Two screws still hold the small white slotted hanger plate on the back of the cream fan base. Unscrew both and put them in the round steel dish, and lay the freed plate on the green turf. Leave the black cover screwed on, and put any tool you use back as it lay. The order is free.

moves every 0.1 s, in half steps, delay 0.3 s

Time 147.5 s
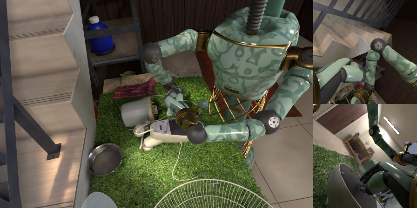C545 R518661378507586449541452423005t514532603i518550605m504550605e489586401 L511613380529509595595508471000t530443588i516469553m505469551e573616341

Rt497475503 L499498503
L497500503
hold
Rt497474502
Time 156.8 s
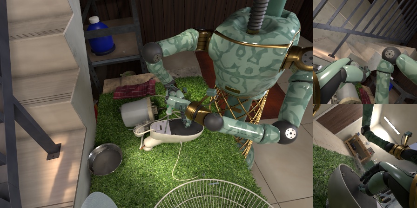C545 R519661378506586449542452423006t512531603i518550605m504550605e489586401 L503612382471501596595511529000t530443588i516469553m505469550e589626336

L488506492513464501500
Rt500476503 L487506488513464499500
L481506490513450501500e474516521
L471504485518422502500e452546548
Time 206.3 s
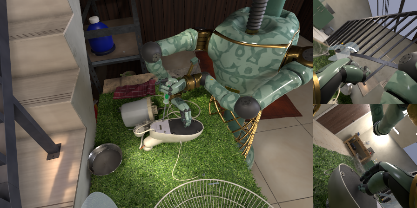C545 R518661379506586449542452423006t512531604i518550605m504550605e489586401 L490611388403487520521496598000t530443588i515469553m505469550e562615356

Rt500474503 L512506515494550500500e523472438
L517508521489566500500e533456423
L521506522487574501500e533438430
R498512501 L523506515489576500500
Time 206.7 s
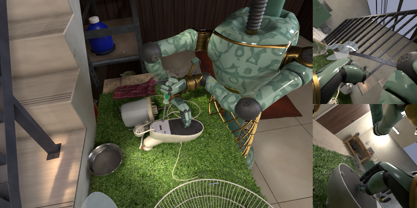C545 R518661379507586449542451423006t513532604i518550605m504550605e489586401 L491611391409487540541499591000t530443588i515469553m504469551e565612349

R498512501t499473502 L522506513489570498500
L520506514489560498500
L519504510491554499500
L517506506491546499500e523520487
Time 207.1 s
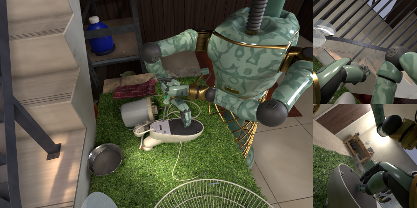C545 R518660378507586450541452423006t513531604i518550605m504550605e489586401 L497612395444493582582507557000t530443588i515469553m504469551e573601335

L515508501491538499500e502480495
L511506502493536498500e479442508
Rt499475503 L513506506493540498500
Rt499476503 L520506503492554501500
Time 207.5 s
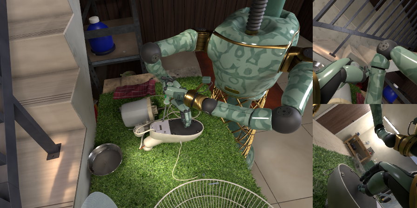C545 R519660378507586449542452423007t513530603i518550605m504550605e489586401 L501613396475500597596510525000t530443588i515469553m504469551e577601332

L525506497489568500500
Rt499477503 L524508495489564498500
L518506497490550497500
L511508500495530498500
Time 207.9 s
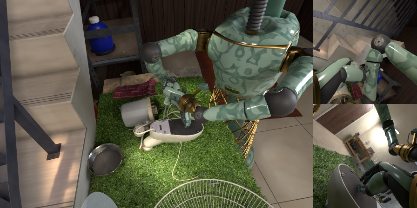C545 R519660378506586450542452423007t513530603i518550605m504550605e489586401 L506614396513507599598511486000t530443588i515469553m505469551e568588339

L506512504500510500500
Rt499477503 L495510508506480500500
L485506510513454499500
L481506512512450498500e533496462
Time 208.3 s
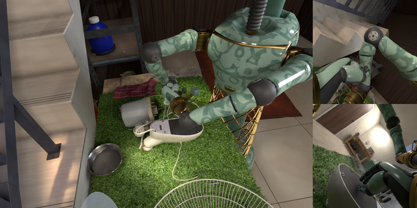C545 R519660379506586449542452423007t513530603i518550605m504550605e489586401 L510615395535512593593509464000t530443588i515469553m505469551e563590345

L485506506512456498500e528514468
R496514500t500478503 L482506505512458498500e530538467
L482506503512458498500e533562470
L482506503512458498500e533580479
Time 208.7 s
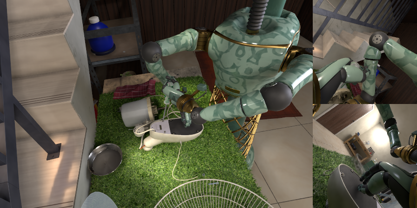C545 R519660378506586450542452423007t512530604i518550605m504550605e489586401 L505614397501506600599511498000t530443588i515469553m505469550e570589337

R496514500 L484506502512460498500e524570491
L488506502513462499500e505534502
L487506501513462499500e487508511
L482506498512460498500e480502516
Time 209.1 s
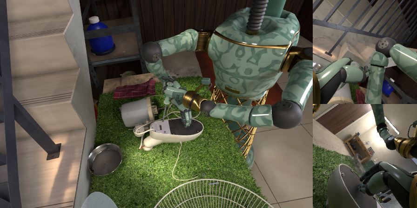C545 R519660378506586450542452423007t512531604i518550605m504550605e489586401 L501613397470500595595510530000t530443588i515469553m505469550e577602332

L485508499510460498500
Rt501476503 L482508498510456498500
L474506488517432500500
L469506475523406500500e447566587
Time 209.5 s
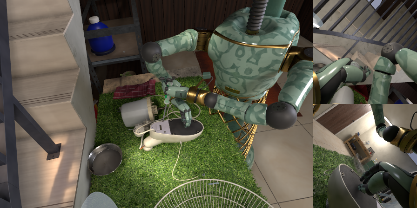C545 R519661378506586450542452423006t512531604i518550605m504550605e489586401 L497612396444494583582508556000t530443588i515469553m505469550e573602335

L475508475520408497500e456572596
L485510482516428496500
Rt500476502 L494506485513458499500
L501504491
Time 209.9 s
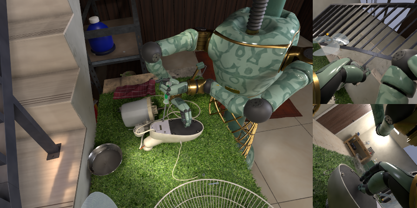C545 R519660379506586449542452423007t512531604i518550605m504550605e489586401 L491611390408487537537500593000t530443588i515469553m505469550e564611350

Rt500475502 L503504503500510500500
L506506510496532500500
L513506518492552501500
L517506521489566500500
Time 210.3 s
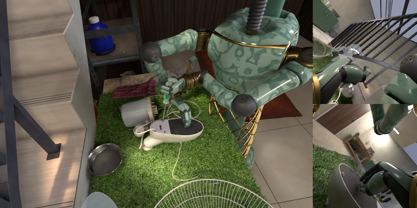C545 R518661378507586449541452423006t513531603i518550605m504550605e489586401 L490610388404487523524496597000t530443588i515469553m504469550e562613355

Rt500476503 L521506520487574501500e537436428
L524506519487576501500e535434441
L523506515489570498500e537462456
Rt500477504 L522506513489562498500
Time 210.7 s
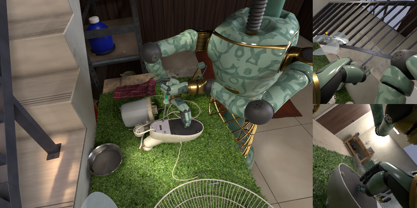C545 R518661378507586450541452423006t513531603i518550605m504550605e489586401 L494611394425490565565504576000t530443588i515469553m504469550e568604340

L523506509489556500500
Rt500478504 L517506504491546499500e517502487
L515508501491540499500e496466500
Rt499477503 L515506501493542498500e475444514
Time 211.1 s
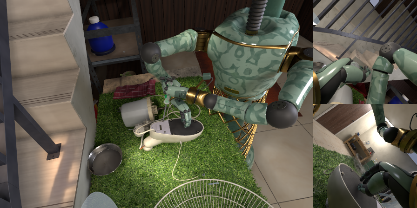C545 R518661378507586450541452423006t513531603i518550605m504550605e489586401 L500612397464497593593509536000t530443588i515469553m504469550e576601332

L519506504491552499500
L523506500489566500500
Rt499476503 L524508495489568498500
L522506496490556497500
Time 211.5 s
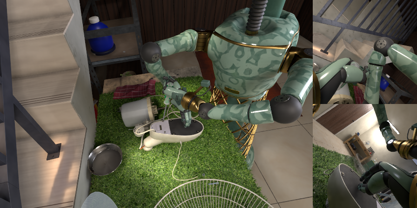C545 R518661378506586450542452423006t513532604i518550605m504550605e489586401 L504613397496504600599511504000t530443588i515469553m504469551e572591335

L515504499495536498500
hold
Rt499475502 L504504505500506500500
hold
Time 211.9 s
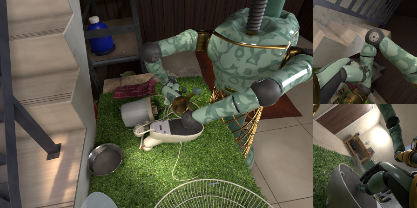C545 R518661379507586450541452423006t513532604i518550605m504550605e489586401 L509614395534512593593508465000t530443588i515469553m504469551e564589345

R498512501t499474502
L503506503
L501510504
R498512501 L496510506506486500500
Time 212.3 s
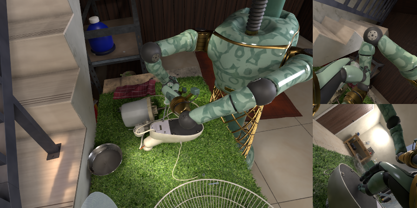C545 R518661378507586450542452423007t513531603i518550605m504550605e489586401 L510614395536513592593508463000t530443588i515469553m504469551e563590345

Rt499477503 L483506511512460498500
L480506510514450497500
Rt500479503 L485506506512456498500
L487508505510462498500
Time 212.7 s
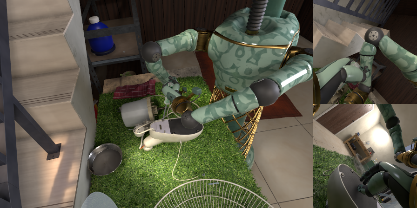C545 R519660379506586449542452423008t512529603i518550605m504550605e489586401 L508614396522510597597510477000t530443588i515469553m505469551e566589342

Rt501480503 L482506503512462498500e525544475
Rt501481503 L482506503512462498500
L484508502512462498500
Rt501481503 L485506501512466498500e532598499
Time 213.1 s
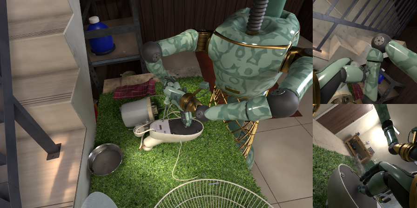C545 R519660378506586450542452423008t512529603i518550605m504550605e489586401 L504613397490504599599511509000t530443588i515469553m505469550e573593334

Rt501482504 L489506504510472498500e509548507
Rt502482504 L488506502510474498500e491498505
Rt502482504 L487508501510472498500
R496514500 L492508501509472501500
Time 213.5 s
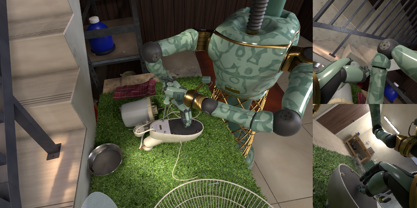C545 R519661378506586450542452423007t512530603i518550605m504550605e489586401 L500613397465499594593510535000t530443588i515469553m505469550e578608332

L490510502508472499500
L487508499510472498500
Rt501479502 L490508495511472500500
L481506490515454501500
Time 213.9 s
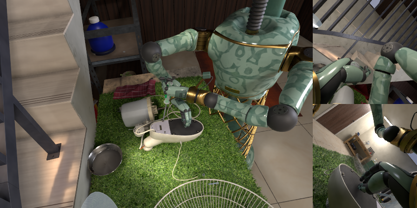C545 R518661379506586449542452423005t512532604i518550605m504550605e489586401 L497612396447496585584509553000t530443588i515469553m505469550e574603334

Rt501478502 L471504479522418500500e453558574
Rt501478503 L475506475522406500500e450570598
L485510478519418499500
Rt501478503 L491508482515446499500
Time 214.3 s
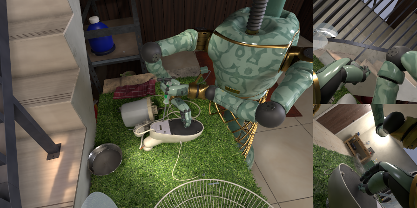C545 R518661378506586450542452423006t513531603i518550605m504550605e489586401 L492611393419489557557504582000t530443588i515469553m505469550e568609343

L496504491508476499500
Rt501477503 L504504499503502501500
Rt500477504 L507504508498524501500
L510506515494544500500
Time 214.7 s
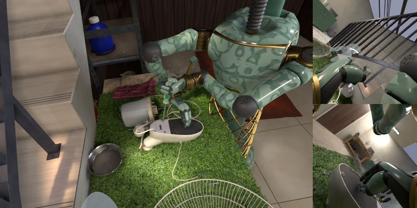C545 R518661379506586449542452423006t513532603i518550605m504550605e489586401 L490610388403487520520496598000t530443588i515469553m505469550e562615356

Rt500477504 L513506523489562500500
L519506523487572501500e535442424
Rt500477503 L522506519487574501500e531424437
L523506515489570498500e533440451
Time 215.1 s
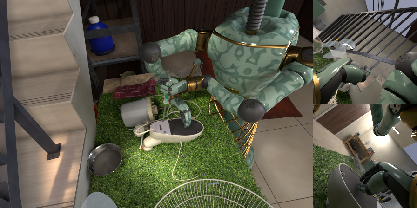C545 R518661379507586449541452423005t513532603i518550605m504550605e489586401 L492611392414488549549501587000t530443588i515469553m504469550e566611345

Rt499476503 L521506511490564497500
L523504509491560499500
Rt499475503 L521504505491552499500e525510482
L517508500491542499500e497474499
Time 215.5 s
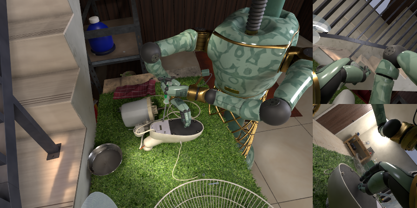C545 R518661379507586450541452423005t513532603i518550605m504550605e489586401 L498612396450495587586508550000t530443588i515469553m504469550e573599334

L514508503491540499500e476442511
Rt498475503 L517506506491546499500
L522506502489560500500
L528508496489570500500
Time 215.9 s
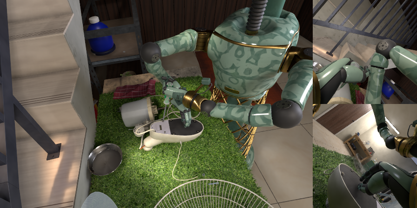C545 R518661378506586450542452423006t513531603i518550605m504550605e489586401 L502613397483502598598510517000t530443588i515469553m504469551e574594333

Rt499474502 L523506493490562497500
L516506496492544497500
R498512501 L511510502496524500500
L500510506502500499500
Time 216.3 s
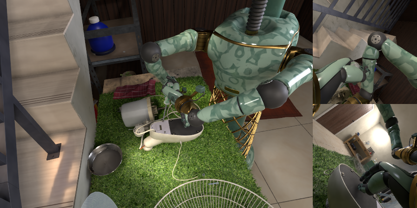C545 R518661378507586450541452423006t513531604i518550605m504550605e489586401 L508614395527510596596509472000t530443588i515469553m505469551e565588343

L487508511508470499500
Rt499477503 L483506511513450499500e532488460
Rt500478503 L483506506515448499500e534504459
Rt500479503 L480506503514452497500e534528461
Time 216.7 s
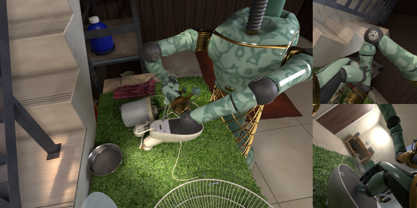C545 R519660379506586449542452423008t512529603i518550605m504550605e489586401 L508614396526511596596510473000t530443588i515469553m505469551e565588343

Rt500480503 L479504502514452497500e535552463
L480506503512452498500e532574473
R496514500t501481503 L482506505512454498500e524562484
Rt501481504 L484504502514456497500e504534500
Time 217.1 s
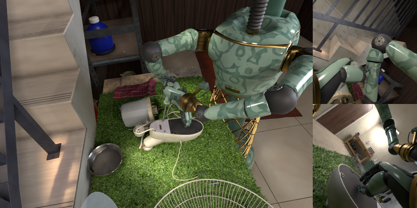C545 R519660379506586450542452423008t512530603i518550605m504550605e489586401 L503613397488503599599511512000t530443588i515469553m505469550e573592334

Rt501481504 L485506501513456499500
Rt501481504 L484508498513456499500
L481508496512454498500
L476506494515440499500
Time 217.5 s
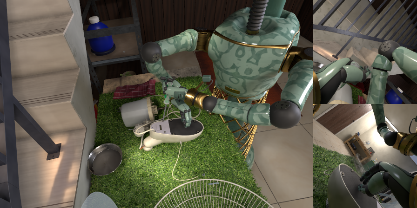C545 R519661379506586450542452423006t512531603i518550605m504550605e489586401 L499612396455496589589510545000t530443588i515469553m505469550e574599334

L469504482522412500500e451564572
R497514499t501479503 L475506473523404500500e453580591
L485510478518420497500e464560591
R497514499t501478503e503512492 L493508481515446499500e477534569
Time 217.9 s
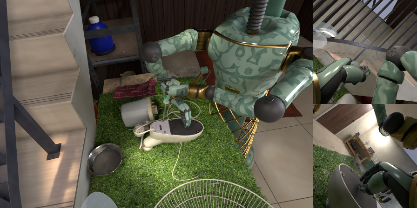C545 R519661379506586450542452423005t512532604i518550605m504550605e489586401 L492611393419489557557504582000t530443588i515469553m505469550e566604343

L499504492509474501500e491518533
Rt501477503 L502504499504502500500e502506499
L505504509498526501500
Rt500476503 L509506514494544500500
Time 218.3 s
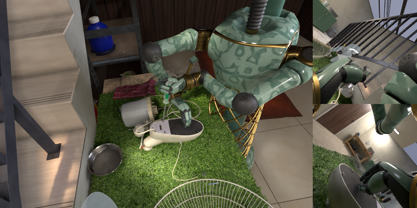C545 R518661379506586449542451423005t513532604i518550605m504550605e489586401 L490610388403486519519496598000t530443588i515469553m504469550e561612356

Rt500475503 L513506518491562499500
L517506521489572498500
R499512498 L525506520487576501500e540442436
Rt499474502 L526508518487572501500
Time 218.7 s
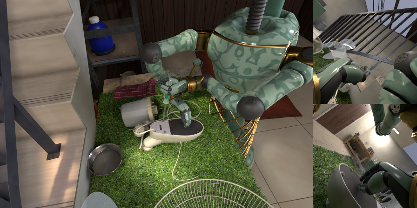C545 R518661379507586449542451423005t513532604i518550605m504550605e489586401 L492611391413488548549501587000t530443588i515469553m504469550e565608345

Rt499474502 L523506515489564498500
R498514501t499474502 L523504509491560499500
L519504505493550498500e531538482
R499512503 L515506499493536498500e516522492
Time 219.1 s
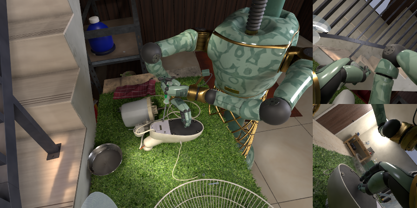C545 R518660378507586449541452423007t513531603i518550605m504550605e489586401 L498612396450495587586508550000t530443588i515469553m504469550e573598334

L513506499494530500500e496476500
Rt499475503 L510506505493532498500
L511506506493538498500
R496512501t499476503 L520506503492554501500
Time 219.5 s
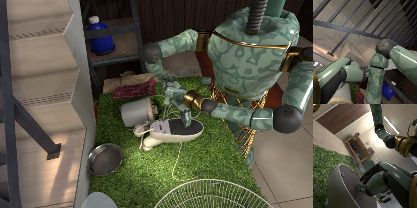C545 R519660378506586449542452423007t513530603i518550605m504550605e489586401 L502613396478500598597510522000t530443588i515469553m504469551e577600332

L525506499489566500500
L525508497489562498500
Rt499477502 L516506498490548497500
L509504501495526498500
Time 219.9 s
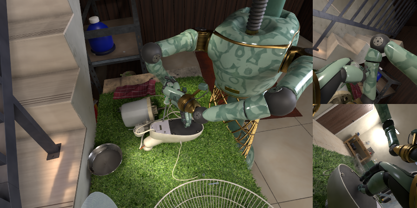C545 R519660378507586449542452423007t512530604i518550605m504550605e489586401 L507614396515508599598510484000t530443588i515469553m504469551e568588339

hold
Rt499477503 L505502502502504499500
L503502503
Rt499478503
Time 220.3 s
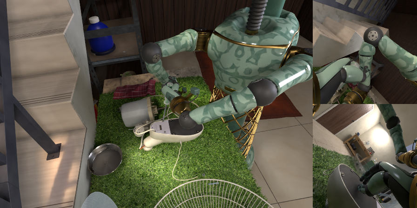C545 R518661378507586449542452423007t513530603i518550605m504550605e489586401 L509614395535513593593508464000t530443588i515469553m504469551e563590345

Rt499479503
L504504505
L502508506
Rt500480503 L498510507502496499500
R496514501 L492508507508474499500
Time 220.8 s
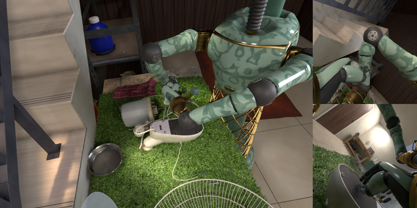C545 R519660378507586449542452423007t513530603i518550605m504550605e489586401 L510614395536512593593508463000t530443588i515469553m504469551e563590345

Rt500481503 L485506510513454499500
L484506508512454498500
Rt500481503 L488506502512462498500
L487508505510464498500
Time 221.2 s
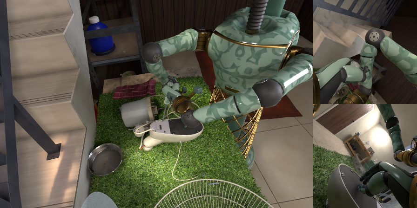C545 R519660379506586449542452423007t513530603i518550605m504550605e489586401 L507614397517510598598511482000t530443588i515469553m505469550e567589340

Rt501482504 L485508506510464498500e527552477
L486506503512466498500
L484508502512466498500
L487506501512472498500e527590504
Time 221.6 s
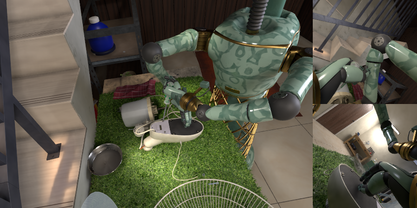C545 R519661378506586449542452423006t512531603i518550605m504550605e489586401 L504613397488504599599511511000t530443588i515469553m505469550e574595333

L494506502510478498500e507530506
Rt501480503 L491508505508476499500
L490508502508476499500
Rt500479502 L489508500508476499500
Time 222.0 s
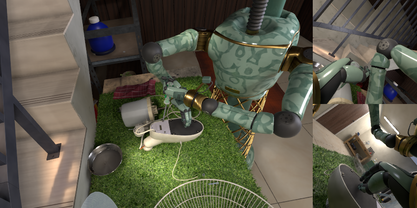C545 R519660379506586449542452423006t512532604i518550605m504550605e489586401 L501613397467499594594510533000t530443588i515469553m505469550e579609332

L489508498510476498500
Rt500478502 L489508498510476498500
L489508500508476499500
L489510500508476499500
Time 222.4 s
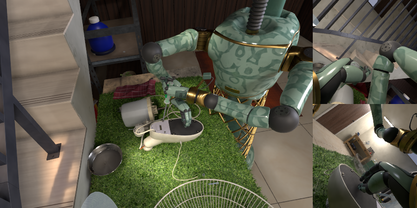C545 R519661379506586449542452423006t512531603i518550605m504550605e489586401 L498612396451496587586509549000t530443588i515469553m505469550e575604333

Rt500478503 L486508497510470498500
L478506487517440500500e466548552
R496514500 L472506478522408500500
L480508476521410498500
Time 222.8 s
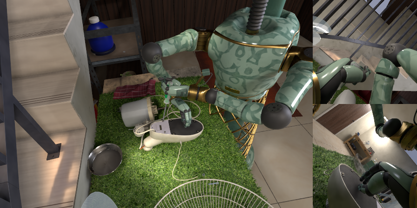C545 R519661378506586449542452423007t512531603i518550605m504550605e489586401 L496612395435493576575507566000t530443588i515469553m505469550e572604337

L487510482516430498500
R497514499 L496506489511460500500
Rt500479503 L501504497504488500500
L501504504500514500500
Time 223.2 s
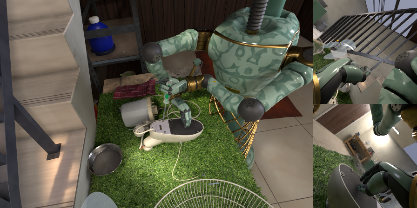C545 R518661379506586449542452423007t513531603i518550605m504550605e489586401 L490611389404487524525497597000t530443588i515469552m505469550e562614355

Rt500479504 L506504510496534500500
Rt500479504 L512506519491554499500
L517506521489568500500
Rt500479503 L523506521487574501500e531426430
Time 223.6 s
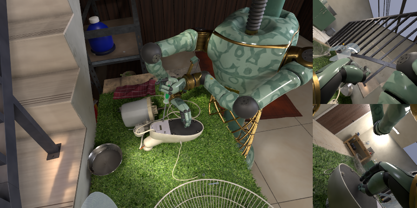C545 R518661378507586449542452423006t513531603i518550605m504550605e489586401 L491610390406487531532498595000t530443588i515469553m504469550e563613352

L526506518487576501500e532426443
Rt500478503 L522506513489568498500
L521504509490560497500
L524504506491556499500e530514478
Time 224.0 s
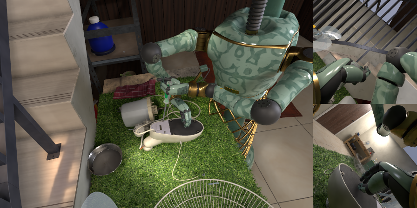C545 R518661379507586450541452423005t513532603i518550605m504550605e489586401 L496611395436492576576507564000t530443588i515469553m504469550e571600337

Rt499477503 L520506501491548499500e517500487
L515508501491540499500e491462504
L517506504491542499500
R498514501 L520506501491554499500
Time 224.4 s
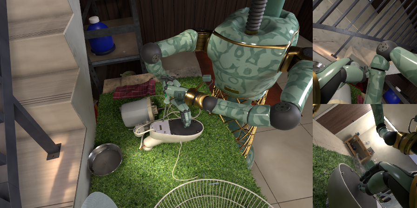C545 R518661378507586450541452423005t513532603i518550605m504550605e489586401 L501612397472499596596510528000t530443588i515469553m504469550e576599332

L525506497489566500500
L524506495489566498500
L519506495490554497500
L512508498495534498500
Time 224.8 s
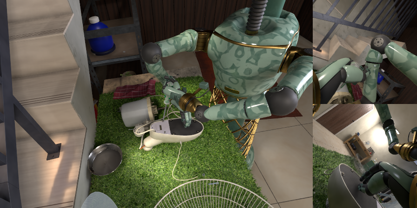C545 R518661378507586449542452423006t513532603i518550605m504550605e489586401 L506613396511507599599511489000t530443588i515469553m504469550e569588339

L507510502
L499510509504486500500
L485508512511458500500e529484465
L479506508515446499500e536494459
